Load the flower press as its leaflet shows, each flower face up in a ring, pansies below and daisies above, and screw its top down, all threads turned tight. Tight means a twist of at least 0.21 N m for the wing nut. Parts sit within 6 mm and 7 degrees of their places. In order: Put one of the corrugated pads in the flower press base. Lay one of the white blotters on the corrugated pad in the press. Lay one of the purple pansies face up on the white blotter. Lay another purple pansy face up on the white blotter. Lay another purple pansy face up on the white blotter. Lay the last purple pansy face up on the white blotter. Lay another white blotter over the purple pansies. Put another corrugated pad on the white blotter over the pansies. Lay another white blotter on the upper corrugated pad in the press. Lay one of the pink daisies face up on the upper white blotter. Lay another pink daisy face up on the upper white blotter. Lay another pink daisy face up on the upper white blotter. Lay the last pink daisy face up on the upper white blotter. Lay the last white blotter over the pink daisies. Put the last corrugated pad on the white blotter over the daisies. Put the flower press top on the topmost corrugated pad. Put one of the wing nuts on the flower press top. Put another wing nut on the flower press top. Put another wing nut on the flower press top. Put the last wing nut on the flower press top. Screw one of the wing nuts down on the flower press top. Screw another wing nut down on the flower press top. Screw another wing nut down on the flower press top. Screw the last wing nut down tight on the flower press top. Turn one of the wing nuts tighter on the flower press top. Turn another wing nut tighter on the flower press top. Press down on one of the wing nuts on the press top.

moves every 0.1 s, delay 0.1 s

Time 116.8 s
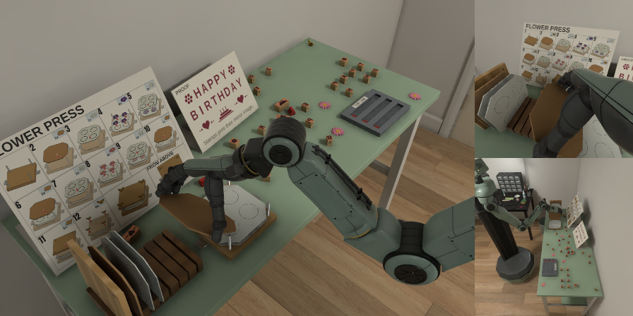C544 R475675386465587465428499570115t520473639i527638642m506638643r484636639e583681366

R513513513513500486500
R513513514513499486500
R513514514513499487500
R512514514513500488500
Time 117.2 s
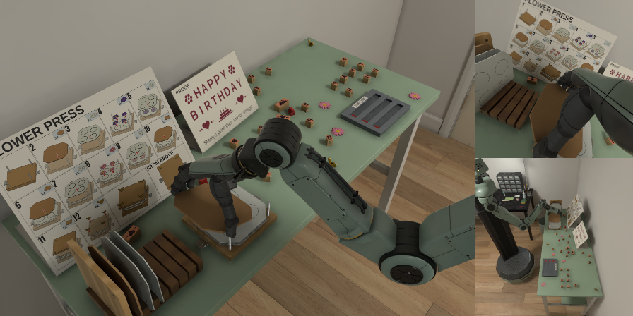C544 R482682394486598486428499569115t520473639i527638642m506638643r484636639e580680365

R511512513512500489500
R509510510510499490500
R507507507507499492500
R505505505505500495500
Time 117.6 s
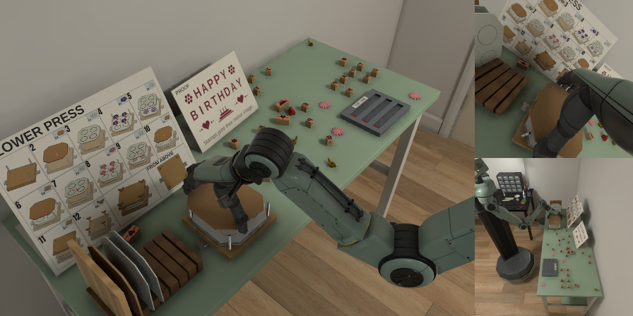C544 R487687399500600501427500569115t520473639i527638642m506638643r484636639e580680364

R503503503
R501501501501500499500
hold
hold
